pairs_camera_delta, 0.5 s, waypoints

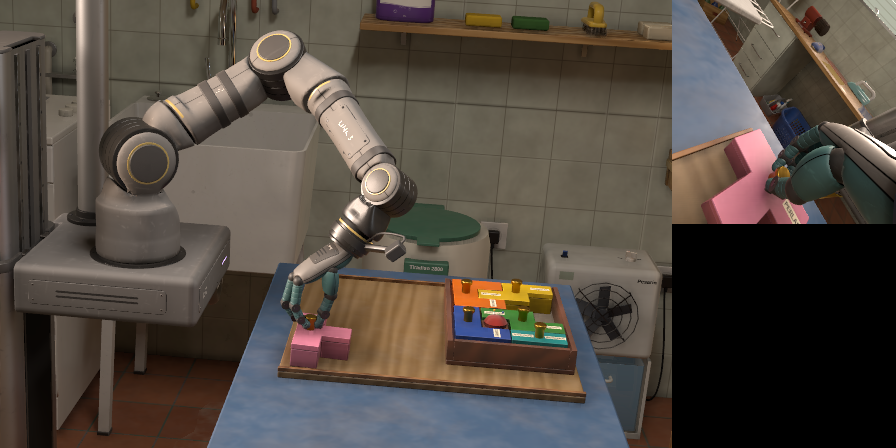R -35 138 1589, -6 95 29, -96 2 -26, 5, tips 12 30 105, 18 48 102, 2 48 101. Base. Camera 657, 6 -95 -29

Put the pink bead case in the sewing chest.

position x=+4 y=-41 z=-12 rotation rx=+0.0 ry=-1.0 rz=-0.3 grip=-5 thumb thumb_x=-1 thumb_y=+13 thumb_z=-4 index index_x=+0 index_y=-6 index_z=-2 middle middle_x=+1 middle_y=-6 middle_z=-4 | base forward=+0 left=+0 turn_left=+0.0
